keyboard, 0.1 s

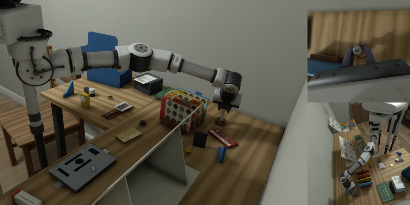R 369 528 967, 19 82 55, 95 0 -33, 29. Base. Camera 606, 4 48 88, 100 -9 0

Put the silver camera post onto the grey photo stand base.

> x26
